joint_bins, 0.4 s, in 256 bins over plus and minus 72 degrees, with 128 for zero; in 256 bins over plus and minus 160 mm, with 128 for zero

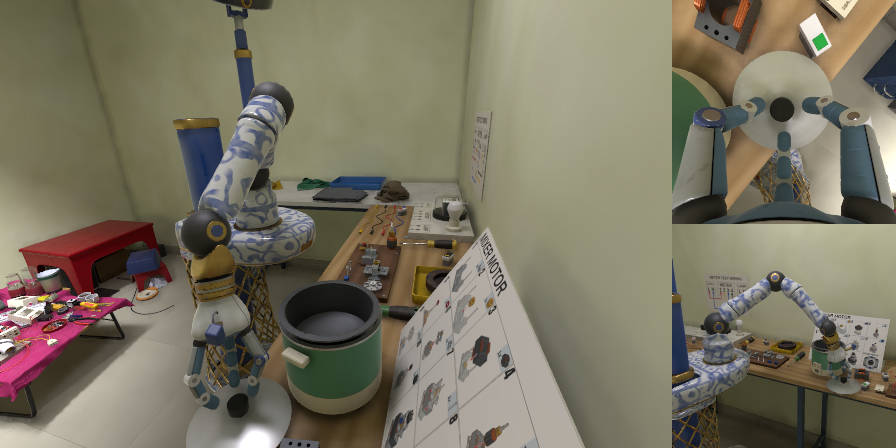R joints 25 53 -38 94 64 36 62, 438 -450 69, 26 -21 -94, -92 -36 -18, 49, tips 0 -33 147, 28 16 147, -28 16 147. Torso joints 559. Base. Camera 787 -667 467, -50 80 -33, 85 52 -5

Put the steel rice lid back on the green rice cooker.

130 133 132 125 132 125 126 60 128 136 128 123 125 128 134 124 128 128 128 128 128
